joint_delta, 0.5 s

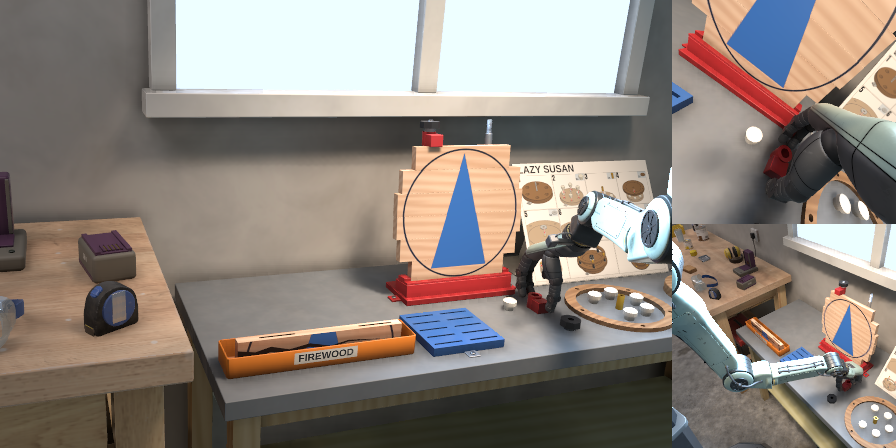R joints 41 9 75 16 -51 -28, 531 -308 30, -1 0 -100, 94 -33 -1, 64, tips 19 15 149, 31 98 150, 8 98 150, -13 49 80. Torso joints 733. Base. Camera -282 992 638, 72 -62 -31, -64 -77 6

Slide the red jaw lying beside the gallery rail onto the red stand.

R500500494502507498487t500508500i500492500m500492500r500500500 B500500500
